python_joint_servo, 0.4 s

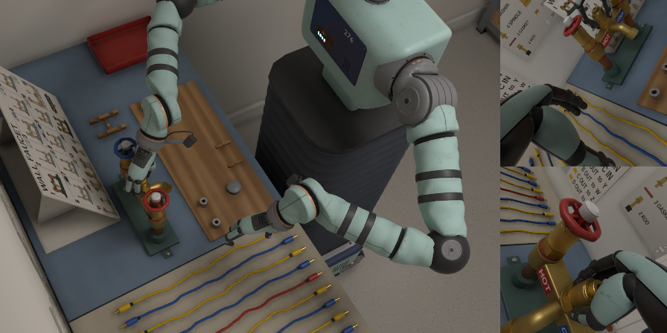R joints 72 27 -72 77 67 -63 62, 561 9 142, -1 0 -100, 89 46 0, 21, tips 5 23 103, 21 55 104, 4 58 104. L joints 26 67 -36 127 65 -74 61, 411 239 153, 0 0 -100, -94 33 0, 71, tips 13 2 105, 20 -81 105, 5 -81 105. Torso joints 343. Base. Camera 813 694 1458, -32 -40 -86, -86 50 9
right.servo_j([1.248, 0.479, -1.264, 1.346, 1.166, -1.101, 1.083])
right.gripper.move(0.021)
right.move_thumb(0.005, 0.023, 0.103)
right.move_index(0.021, 0.055, 0.104)
right.move_middle(0.004, 0.058, 0.104)
left.servo_j([0.449, 1.173, -0.634, 2.213, 1.127, -1.288, 1.069])
left.gripper.move(0.071)
left.move_thumb(0.013, 0.002, 0.105)
left.move_index(0.020, -0.081, 0.105)
left.move_middle(0.005, -0.081, 0.105)
torso.move(0.343)
base.move(0.000, 0.000, 0.000)

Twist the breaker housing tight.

right.servo_j([1.257, 0.403, -1.264, 1.342, 1.074, -1.391, 1.612])
right.gripper.move(0.005)
right.move_thumb(0.020, 0.049, 0.094)
right.move_index(0.018, 0.045, 0.101)
right.move_middle(0.005, 0.046, 0.100)
left.servo_j([0.450, 1.172, -0.635, 2.213, 1.127, -1.290, 1.070])
